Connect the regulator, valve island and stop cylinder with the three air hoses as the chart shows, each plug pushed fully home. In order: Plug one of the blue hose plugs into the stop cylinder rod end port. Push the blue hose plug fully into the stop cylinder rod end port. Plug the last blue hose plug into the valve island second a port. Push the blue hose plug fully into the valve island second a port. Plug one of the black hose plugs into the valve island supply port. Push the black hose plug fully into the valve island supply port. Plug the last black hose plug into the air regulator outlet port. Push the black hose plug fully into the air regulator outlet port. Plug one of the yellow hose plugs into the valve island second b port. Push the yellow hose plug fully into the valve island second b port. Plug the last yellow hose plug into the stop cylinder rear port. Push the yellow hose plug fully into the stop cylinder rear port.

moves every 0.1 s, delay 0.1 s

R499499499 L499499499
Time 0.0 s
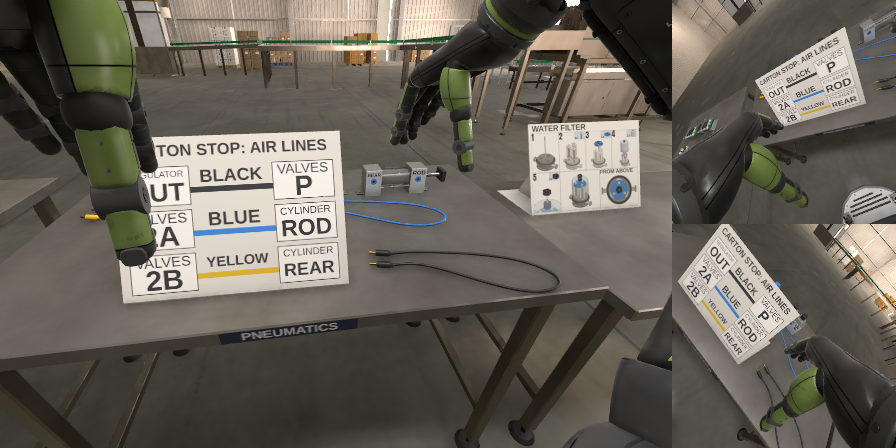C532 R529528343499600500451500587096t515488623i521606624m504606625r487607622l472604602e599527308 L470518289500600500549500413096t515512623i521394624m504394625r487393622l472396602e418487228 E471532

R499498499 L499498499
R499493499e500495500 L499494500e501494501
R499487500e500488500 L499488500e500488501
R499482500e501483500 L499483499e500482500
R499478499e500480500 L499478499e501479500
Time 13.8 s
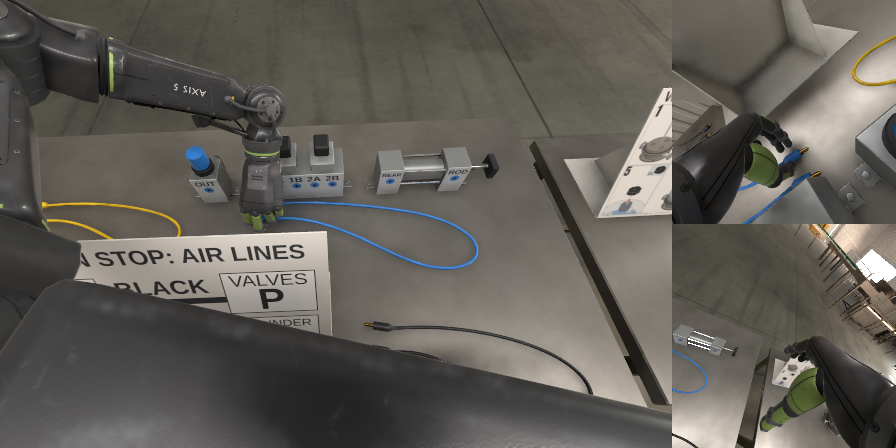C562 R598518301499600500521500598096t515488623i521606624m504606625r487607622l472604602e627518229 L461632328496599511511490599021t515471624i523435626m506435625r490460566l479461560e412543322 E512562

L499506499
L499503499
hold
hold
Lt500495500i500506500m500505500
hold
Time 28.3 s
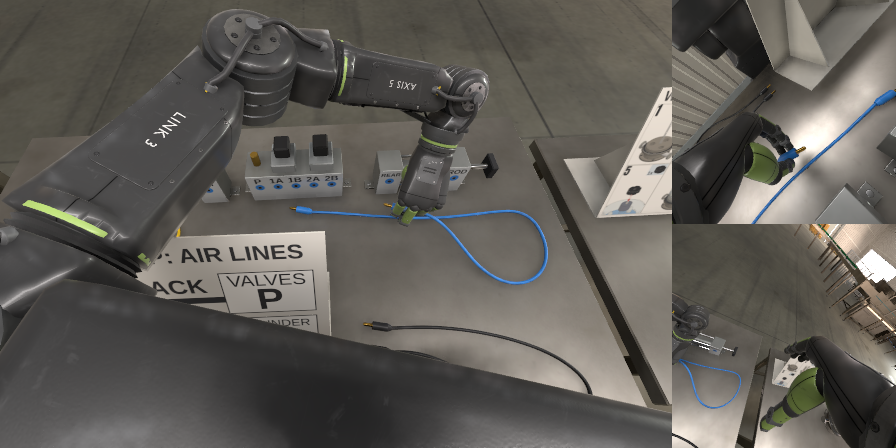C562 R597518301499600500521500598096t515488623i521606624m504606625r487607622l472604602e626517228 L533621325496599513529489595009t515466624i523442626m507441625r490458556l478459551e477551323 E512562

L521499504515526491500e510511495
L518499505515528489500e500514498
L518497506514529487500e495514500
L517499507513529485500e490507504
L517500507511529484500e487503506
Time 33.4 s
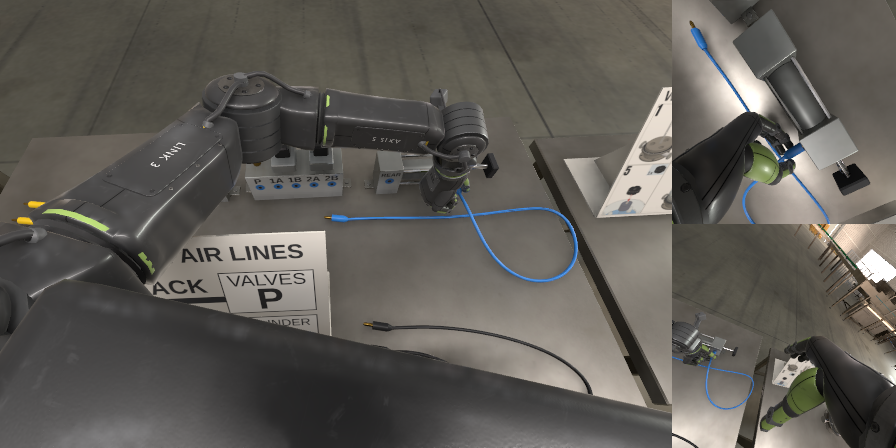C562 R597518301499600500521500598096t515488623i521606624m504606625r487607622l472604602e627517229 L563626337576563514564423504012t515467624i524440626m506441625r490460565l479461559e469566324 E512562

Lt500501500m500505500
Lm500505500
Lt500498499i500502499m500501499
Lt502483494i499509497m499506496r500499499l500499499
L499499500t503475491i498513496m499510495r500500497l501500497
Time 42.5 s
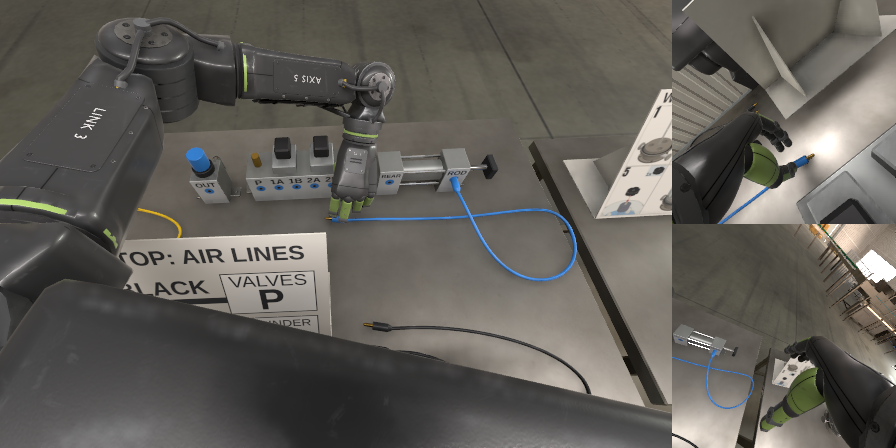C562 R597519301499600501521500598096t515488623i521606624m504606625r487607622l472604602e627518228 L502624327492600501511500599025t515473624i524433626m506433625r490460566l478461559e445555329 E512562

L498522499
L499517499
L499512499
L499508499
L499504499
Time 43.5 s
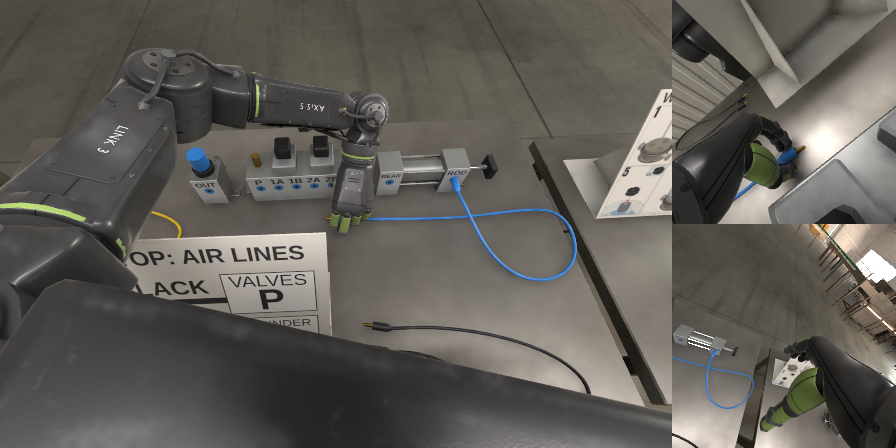C562 R597519301499600501521500598096t515488623i521606624m504606625r487607622l472604602e627518228 L502637327492600500511501599022t515472624i524435626m506435625r490460566l478461559e447562328 E512562

Lt500496500i500506500m500505500
Lt500496500i500506500m500505500
Lt500496500i500506500m500505500
Lt500499500i500502499m500501500
Lt501491497i499505498m500503498r500500499l501500499
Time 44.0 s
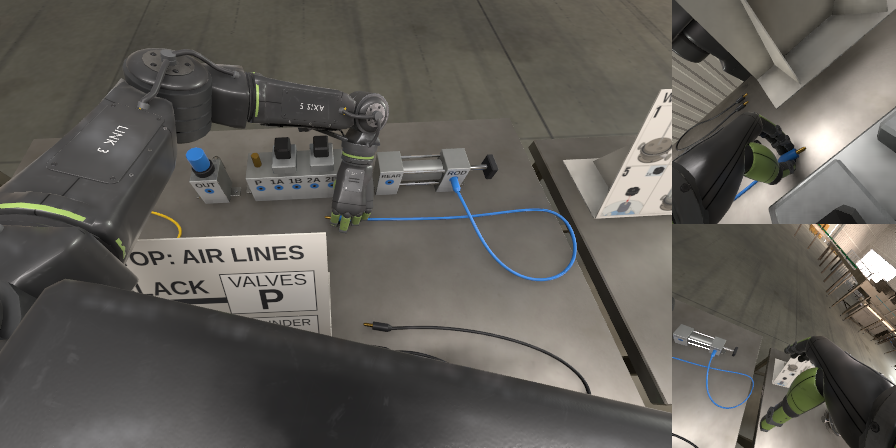C562 R597519301499600501521500598096t515488623i521606624m504606625r487607622l472604602e627518228 L502636327492600500510501599012t515468625i524442626m506441626r490460566l478461559e447562328 E512562

Lt501482493i498508496m500506496r500500497l501500497
Lt502478492i498510496m499509496
Li498511496r500500497
Lr500500497l500500498
Lm500509496l500499498
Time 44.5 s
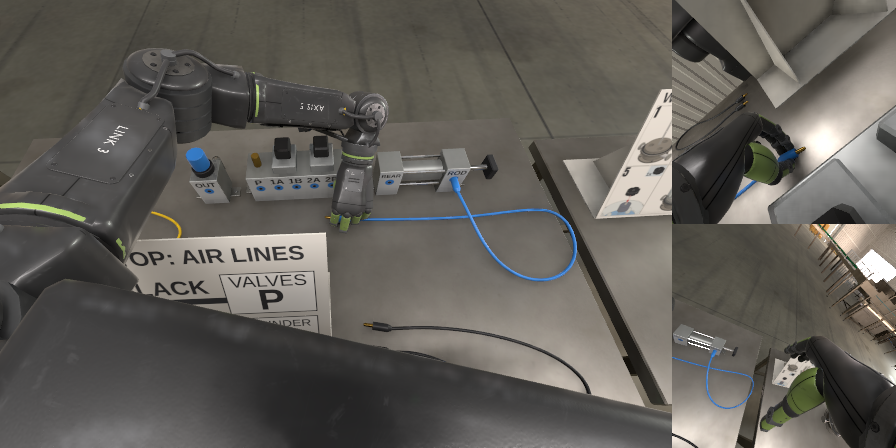C562 R597519301499600500521500598096t515488623i521606624m504606625r487607622l472604602e627518228 L502637327492600500510500599009t515466624i524443625m506441625r490460562l479461556e447562328 E512562

Lr500500497l501499498
Lr500500497l501499498
hold
Lt503479492r499499498l500500498
hold
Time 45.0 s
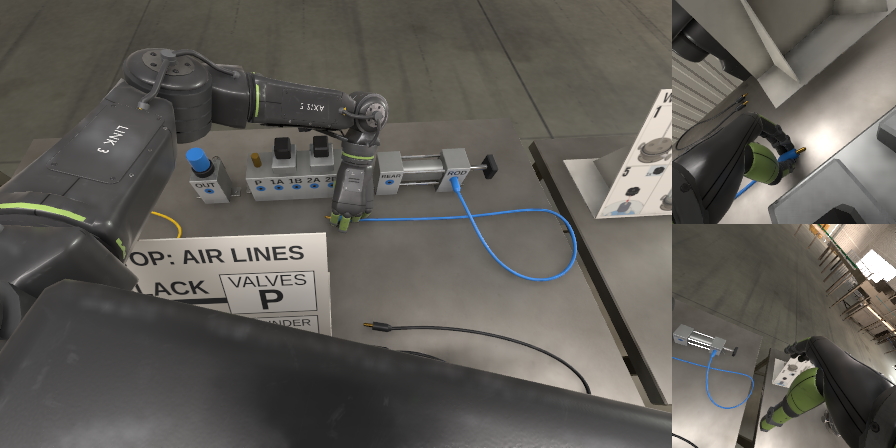C562 R597519301499600500521500598096t515488623i521606624m504606625r487607622l472604602e627518228 L502637327492600500510500599009t515466624i524443625m507441625r491460558l479459553e447562328 E512562

hold
L499495499i497511496r500499499l500499499
L499489499501500500500
L498482499501501500500
L497478499502504500500r500499499
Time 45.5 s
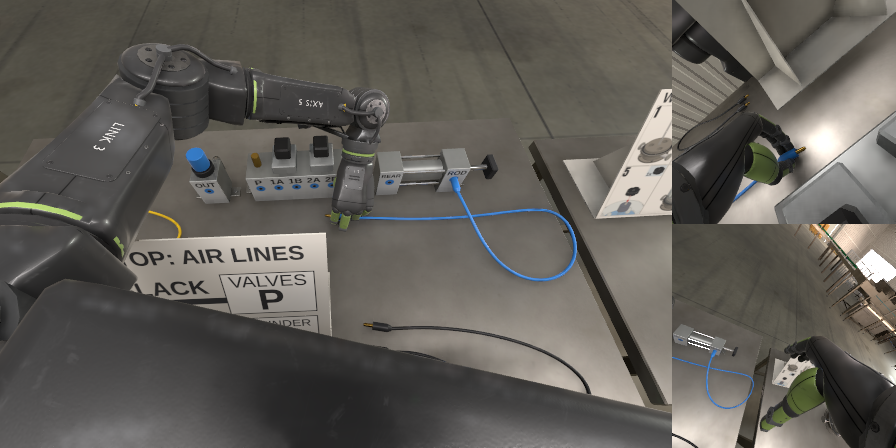C562 R597519301499600500521500598096t515488623i521606624m504606625r487607622l472604602e627518228 L502634327492600501511500599009t515466624i524442626m507441625r490459557l478458551e447560328 E512562

L495478499504510499500
L493481499507516498500
L490486499510522497500
L488491499511528495500
L486494499511531493500
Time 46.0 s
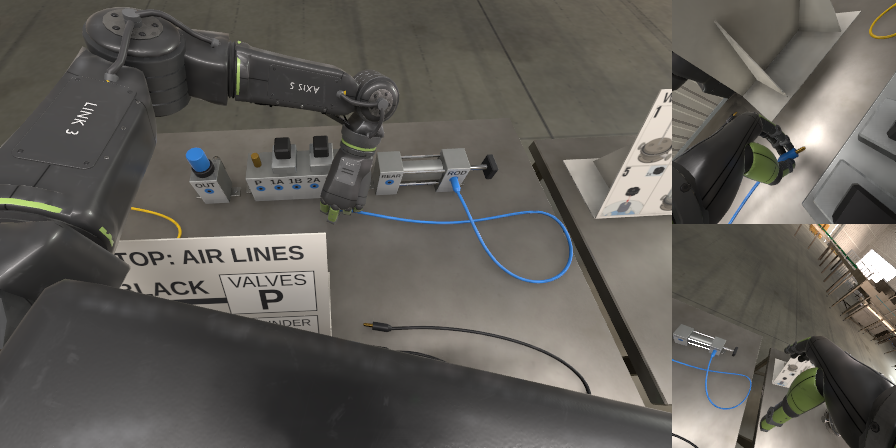C562 R597519301499600500521500598096t515488623i521606624m504606625r487607622l472604602e627518228 L498624328499599516539486591009t515466624i524442626m507441625r490458556l478458551e444552329 E512562

Re499500500 L485495499511531491500e481484499
L485495500510531490500
L485496501509532489500
L485496501507532488500
L485497501506531488500
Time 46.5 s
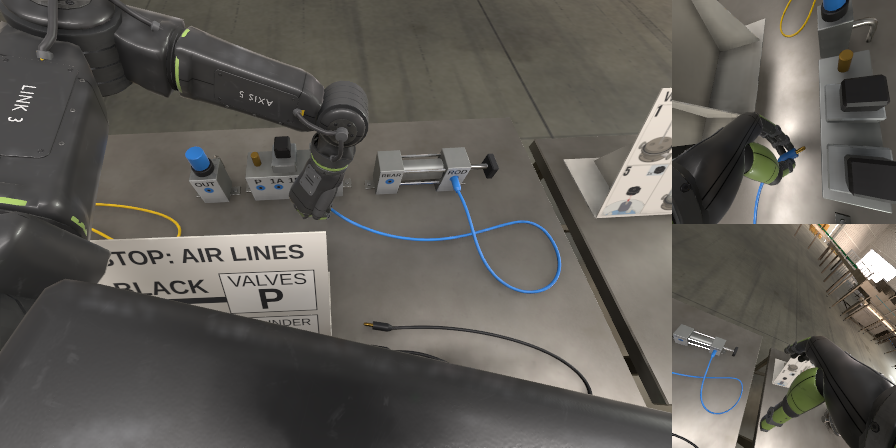C562 R597518301499600501521500598096t515488623i521606624m504606625r487607622l472604602e627517228 L492621329531591526577460549009t515466624i524442626m507441625r490458556l478458551e431544328 E512562

L486499503504528488500
L488503504502523490500
L492507504501517493500
L495510503501511496500
L497510502500505498500
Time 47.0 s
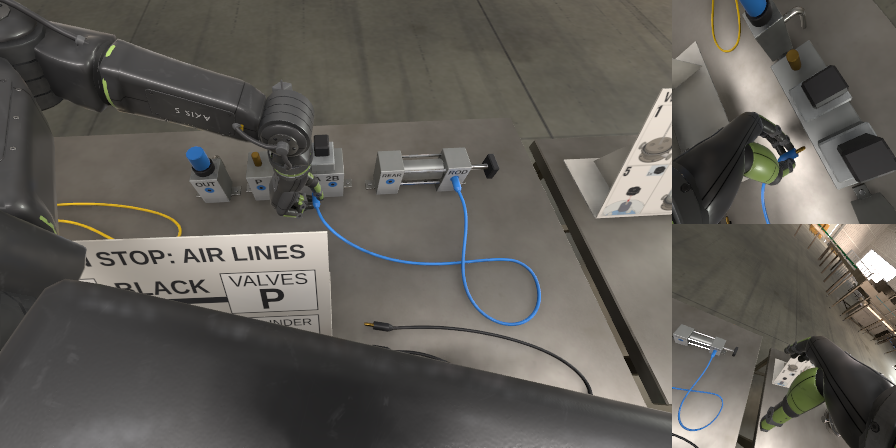C562 R598518301499600501521500598096t515488623i521606624m504606625r487607622l472604602e627517228 L488623330556582512582443511009t515466624i524442626m507441625r490458556l478458551e414544323 E512562

L498507501500501499500
L499503500
hold
hold
hold
L498499502
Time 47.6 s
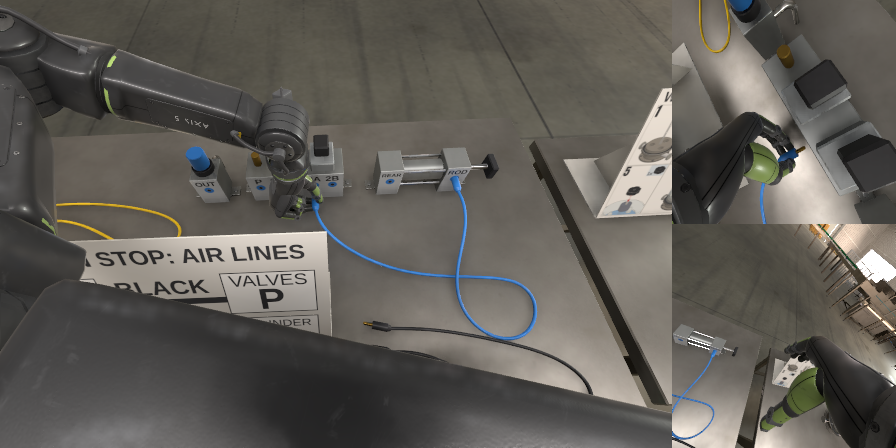C562 R598518301499600500521500598096t515488623i521606624m504606625r487607622l472604602e627517228 L488626331557582511581442509009t515466624i524442626m507441625r490458556l478458551e412546322 E512562

L498499504
L498499506499501500500
L498498507
L498498506
L499499504
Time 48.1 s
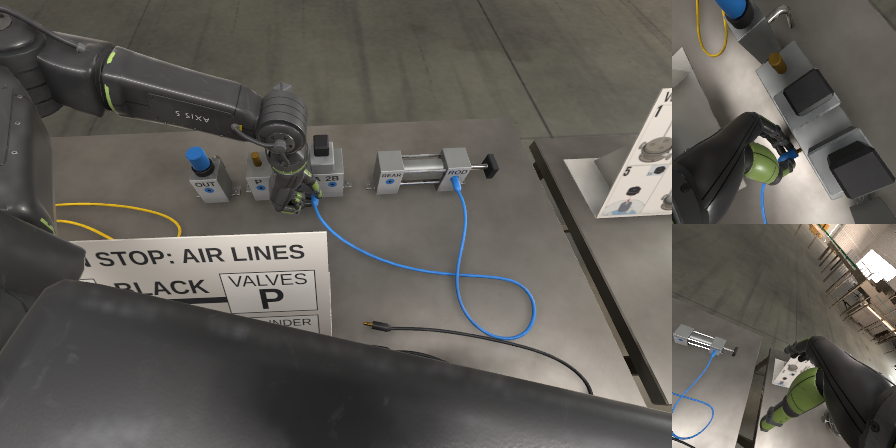C562 R598518301499600500521500598096t515488623i521606624m504606625r487607622l472604602e627517228 L487626334557582509581442509009t515466624i524442626m507441625r490458556l478458551e412546322 E512562

hold
hold
hold
L499499502e502496501
Re500501503 L499499504
L499498506
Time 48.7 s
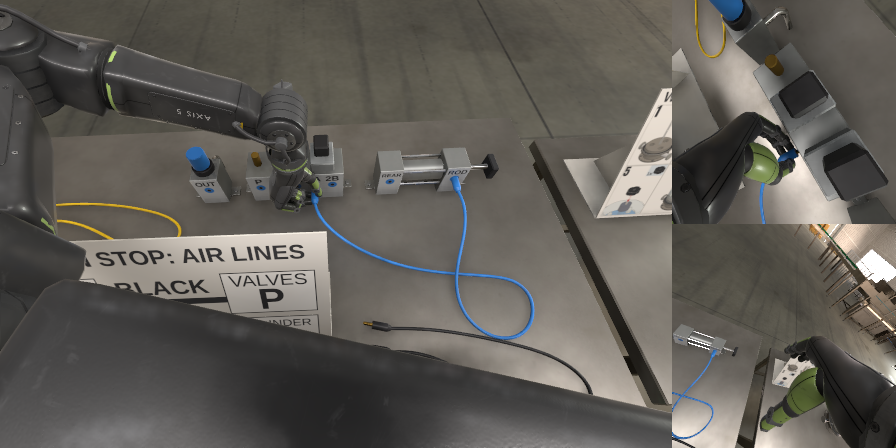C562 R598519301499600501521500598096t515488623i521606624m504606625r487607622l472604602e627517228 L487626335557582509581443509009t515466624i524442626m507441625r490458556l478458551e412546322 E512562

L499498507
L499497508
L499498508
L500498505
Lt505480493m499510496r499499499
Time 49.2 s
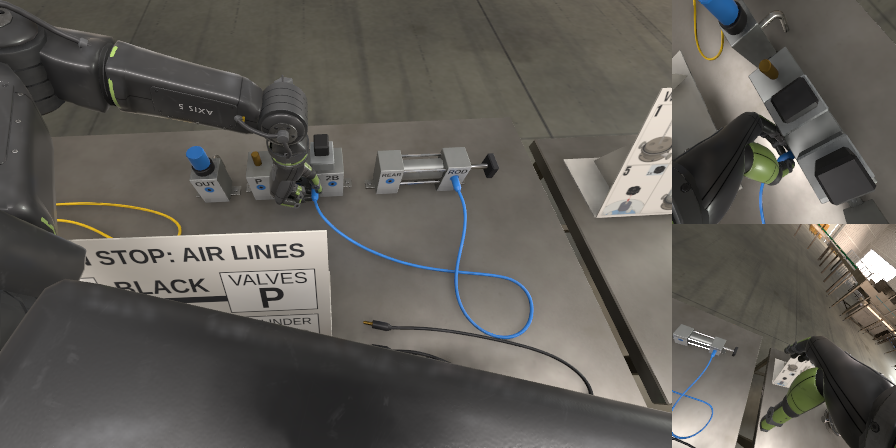C562 R598518301499600501521500598096t515488623i521606624m504606625r487607622l472604602e627518229 L487626337557582509582443509009t514466624i523442626m507441625r490458556l478458551e412546322 E512562

hold
L499498504501500499500
hold
hold
L499498500t504484495i499509497m500507497
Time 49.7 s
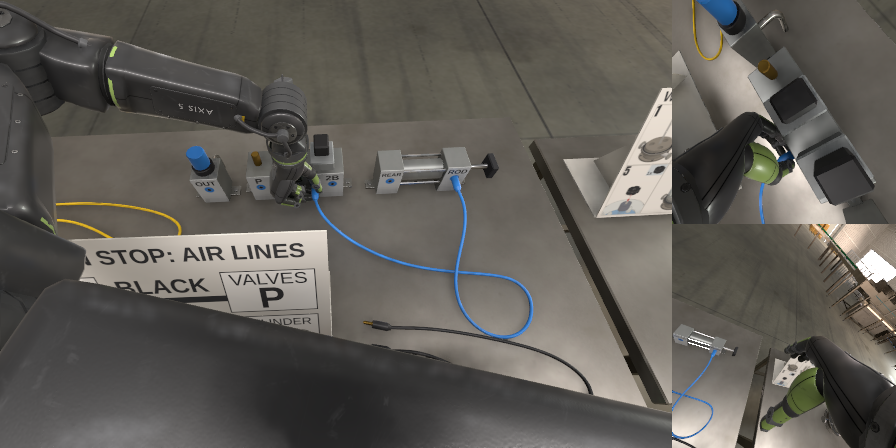C562 R598518301499600501521500598096t515488623i521606624m504606625r487607622l472604602e627518229 L487626338557582508581442509009t514466624i523442626m506442625r489457556l478458551e412546322 E512562

L499499497t501495499i500503499m500502499
L500499495502500500500t499501500i500499500m500499500
L500500494502500500500t499503500i499497500m500497500
L501500492503500500500t499504500i499496500m500496500
L501500491503500500500
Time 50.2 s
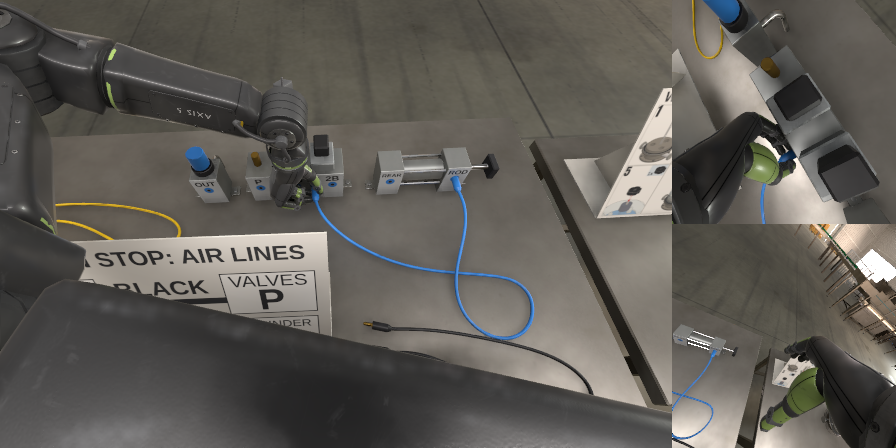C562 R598518301499600500521500598096t515488623i521606624m504606625r487607622l472604602e627518228 L487626336557581510581442508013t515468624i524440626m506440625r489457556l478458551e412546322 E512562

L501501493503501500500t500501500i500496500m500497500r500500501l500500501
L500501495r500500503l501502503
L500500497501500500500r501503505l501502505
Lr500502506l500501503
Lr500501503l500501502
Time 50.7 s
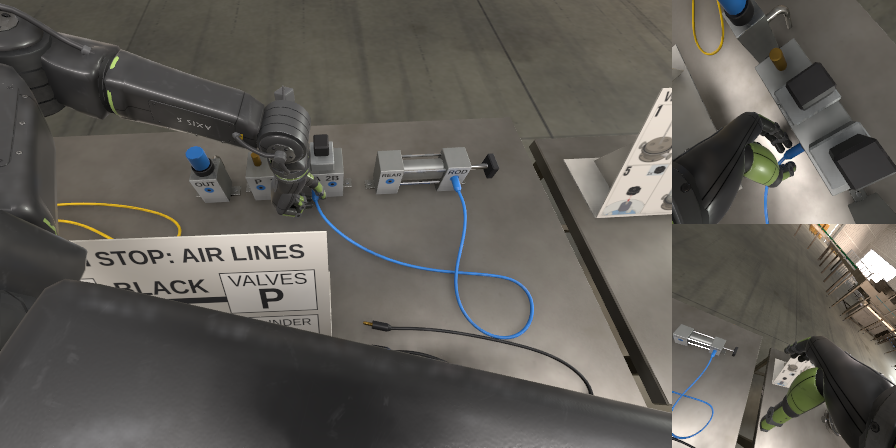C562 R598518301499600501521500598096t515488623i521606624m504606625r487607622l472604602e627518228 L488626333557581514581442505020t514471624i523435626m506436625r490458559l479460554e413546322 E512562

Lr500500502l500500502
Lt501495500i501507499m500505500r500500504l501501504
hold
Lt500495500i500506500m500505500
L499500499t500498500i499500500m500505500
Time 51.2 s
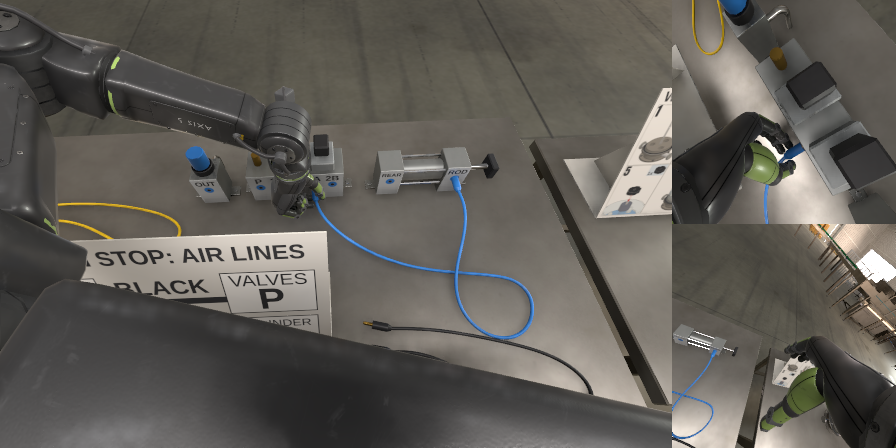C562 R598518301499600500521500598096t515488623i521606624m504606625r487607622l472604602e627518228 L488626333557581514581442505013t515467624i524440625m506439625r490460565l479461559e413546322 E512562

Lt500501500m500505500
Li500500499m500505500
Lm500505500
Lt501491498i500504499m500503498
L499499500t502478493i498510497m499508495r500500497l500499498
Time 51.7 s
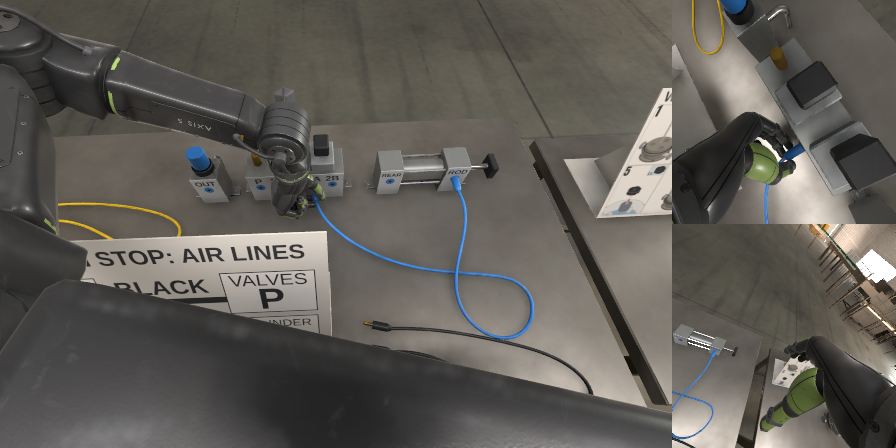C562 R598518301499600500521500598096t515488623i521606624m504606625r487607622l472604602e627518228 L488627333557581514581442505011t515468625i524440625m507445626r490460566l479461559e413546322 E512562

L499498503t503475491i498512496m499510494l501500497
L499498505t504472488i498513495m499512493r500500497l501500497
L499498505t505468485i498516494m499515492r500500497l501500498
Lt506464481i497518492m498517490r500500497l500500498
Lt507461478i496520491m499519489l500500498
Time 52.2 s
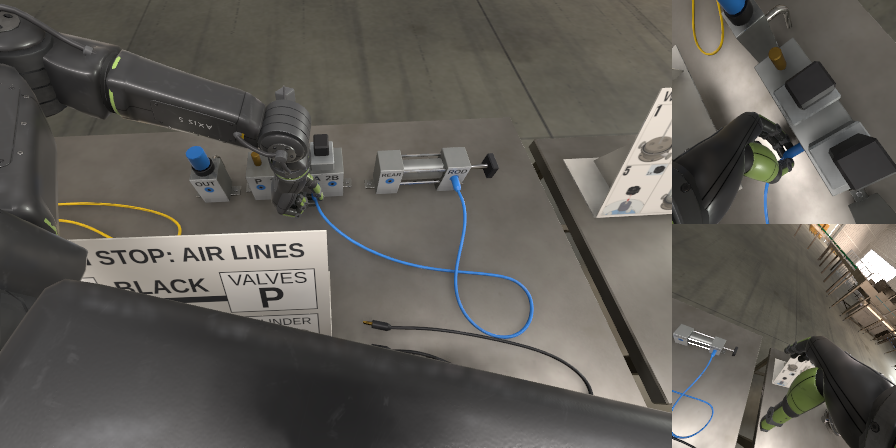C562 R598518301499600501521499598096t515488623i521606624m504606625r487607622l472604602e627518229 L488626334557581513581442505005t514464624i524441625m506446625r490460562l479461556e413547323 E512562

Lt509458475i495523490m502519488r500500497l500500498
Lt509456473i495524489m500521487l500499498
L499498505r500499497l500499498
L499498505t509456472i496525488l500499498
L499497506i497526488
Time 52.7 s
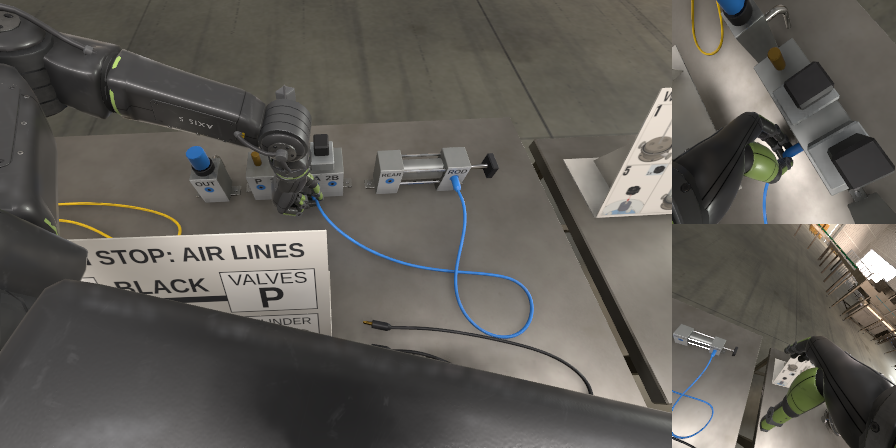C562 R598518301499600501521500598096t515488623i521606624m504606625r487607622l472604602e627518229 L488626334557581513581442505003t513462623i522441625m505448624r490460558l479460553e413546323 E512562

L499497509
L500497512m499522486r500499499l500499499
L500497513
L500496514
Lt509456472r499498499
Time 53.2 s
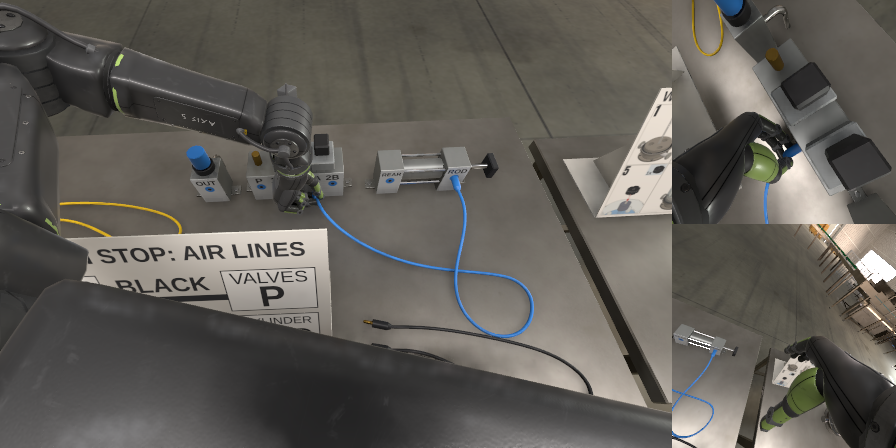C562 R598518301499600501521499598096t515488623i521606624m504606625r487607622l472604602e627518230 L489626336557581513582442505003t513462623i525440626m506448624r490458556l478459551e414547324 E512562

hold
hold
L500497504t508458476i495524489m499520488r500500501e500497500
L499498498t505475489i497514494m500509494r500502504l500501501e501495500
L499499498t502498498i499501498m500495499r500503508l501502506e500497500
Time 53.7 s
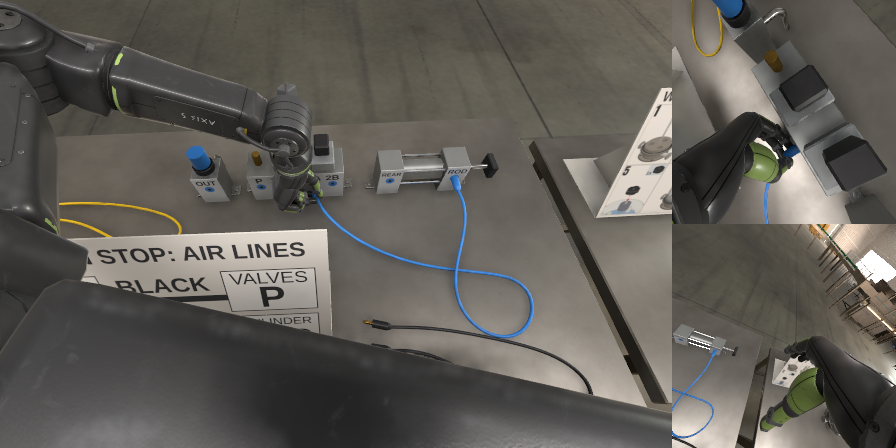C562 R598518301499600501521499598096t515488623i521606624m504606625r487607622l472604602e627518229 L489626335557581513581442505003t513462623i523440626m506447625r490457556l478459551e414546323 E512562

Lt501508501i501496500m500489501r500501505l501503506
L498499500t501509501i500496500m500489501r500500503l501501506
L497500499t501509501i500497500m500491501r500500502
L497500499t501504501m500497500l500500502
Lt500501500r500500502l500500502
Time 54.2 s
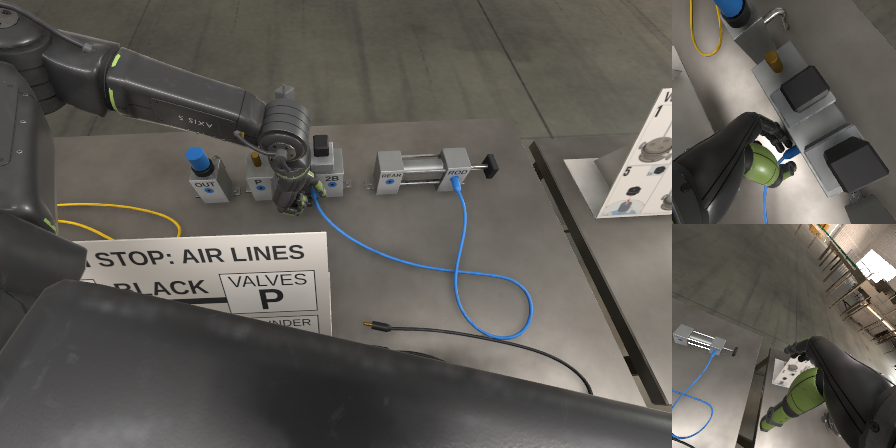C562 R598518301499600501521500598096t515488623i521606624m504606625r487607622l472604602e627518228 L488627335557581514581442505021t515471624i524436625m506434625r490459563l479461558e413546322 E512562

Lt500499500m500502500r500500502
Li500501500
Li499500500m500501500
L498497498i499500500
L497495497i500499500m500499500
L495491495i501500500
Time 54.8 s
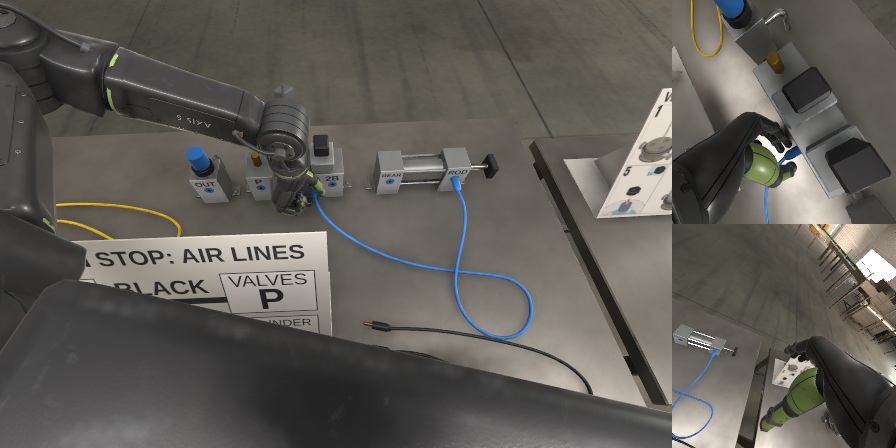C562 R598518301499600500521500598096t515488623i521606624m504606625r487607622l472604602e627518228 L488626334557581514581442505021t515471624i523435625m506436625r490459566l478461560e413546322 E512562

L493487494
L493479494
L494473493
L495471494
L497471496
